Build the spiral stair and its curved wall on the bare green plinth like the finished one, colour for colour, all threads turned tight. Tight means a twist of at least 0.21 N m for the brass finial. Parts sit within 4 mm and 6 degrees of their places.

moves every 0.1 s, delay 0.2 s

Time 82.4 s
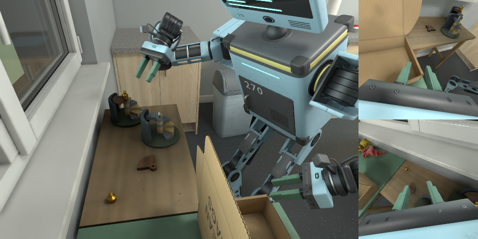C534 R468586437451570448427500569044e479597523 L563625351424558531538500593036e680586343

R493525495503518497500e496486492
R494525494502518496500e497487488
R496524492502518496500e497487484
R500525489502518496500e497487478
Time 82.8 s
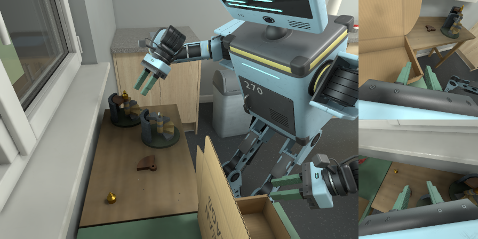C534 R464598434441574468452500588044e478591519 L563625351424558531538500593036e680586343

R504525486502518496500e498488473
R507524483501518496500e499488470
R508523482501518496500e501488467
R509524482501518496500e503489466
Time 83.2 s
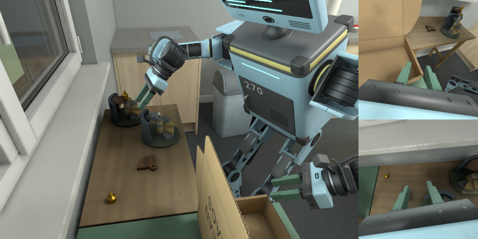C534 R465609428440579486478500598044e477585508 L563625351424558531538500593036e680586343

R509524482500517496500e505489466
R509525482500517496500e506491468
R510524481500518496500e508492467
R510524481499518496500e510492466
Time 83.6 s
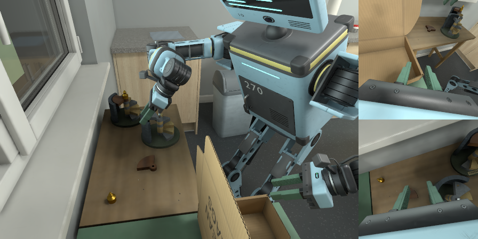C534 R469620420443582503505500600044e479581493 L563625351425558531538500593036e680586343

R510524481499518496500e512493466
R510524481499518496500e513495468
R510523480498518496500e514502469
R510524480498518496500e516511469
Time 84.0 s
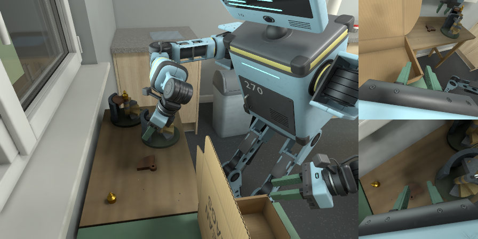C534 R473630413450585515529500596044e485578478 L563625351424558531538500593036e680586343

R510524481498517497500
R510523481498516497500
R509521483498515497500
R506514488498511498500
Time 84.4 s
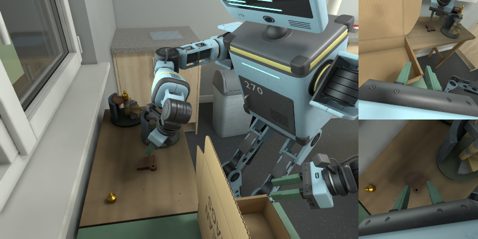C534 R477640404460588525553500585044e492584465 L563625351424558531538500593036e680586343

R503508493499506499500
R502504496499503500500
R501502498
R500501499
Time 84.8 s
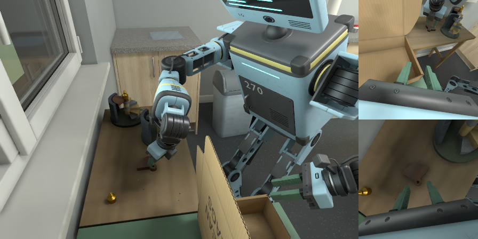C534 R480646399467590529565500576044e497587460 L563625351425558531538500593036e680586343

hold
hold
hold
R498504502
R496508504
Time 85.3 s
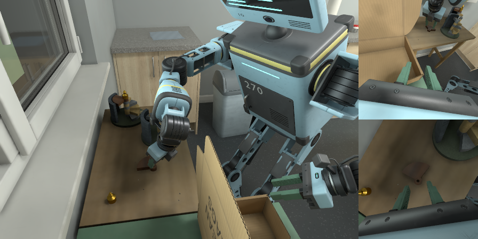C534 R480646399467590528565500576044e497587460 L563625351424558531538500593036e680586343

R494513506
R492516507500499499500
R494517505
R497515502
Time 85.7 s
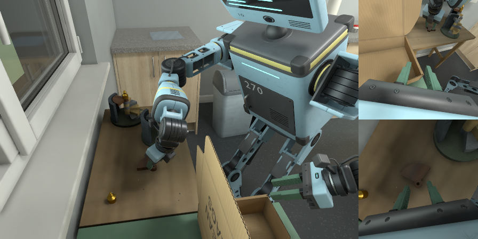C534 R477651401467590528565500576044e496590462 L563625351424558531538500593036e680586343

R500511501
R500506500
hold
R500501500
